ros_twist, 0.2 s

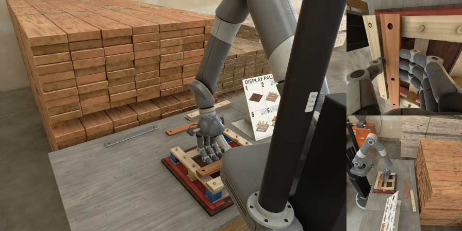R 344 96 88, -35 -12 -93, 89 29 -37, 34, tips 0 -60 177, 30 -4 168, 0 -4 167, -30 -3 166. Base. Camera -364 429 701, 85 -20 -48, -23 -97 0

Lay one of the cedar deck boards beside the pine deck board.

twist: {linear: {x: 0.002, y: -0.001, z: -0.016}, angular: {x: 0.00, y: 0.00, z: 0.00}}
gripper: {position: 0.019}
thumb: {thumb_x: 0.000, thumb_y: 0.000, thumb_z: 0.000}
index: {index_x: 0.000, index_y: 0.000, index_z: 0.000}
middle: {middle_x: 0.000, middle_y: 0.000, middle_z: 0.000}
ring: {ring_x: 0.000, ring_y: 0.000, ring_z: 0.000}
cmd_vel: {linear: {x: 0.000, y: 0.000}, angular: {z: 0.00}}
